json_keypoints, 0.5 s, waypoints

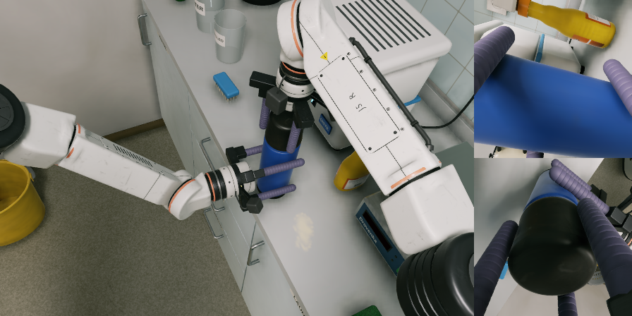R 727 -47 221, 0 -1 -100, -85 -53 0, 71. L 731 -74 106, 64 -77 0, -39 -33 -86, 103. Camera 231 -100 833, 54 16 -83, 35 -94 5
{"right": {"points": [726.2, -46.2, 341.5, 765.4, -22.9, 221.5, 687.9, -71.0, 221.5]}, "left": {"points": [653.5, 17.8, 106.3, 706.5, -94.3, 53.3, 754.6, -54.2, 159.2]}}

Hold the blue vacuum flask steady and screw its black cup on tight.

{"right": {"points": [726.4, -47.3, 339.7, 764.3, -60.5, 219.8, 688.9, -33.6, 219.7]}, "left": {"points": [653.1, 17.1, 106.5, 709.0, -92.5, 59.2, 750.9, -57.6, 153.7]}}
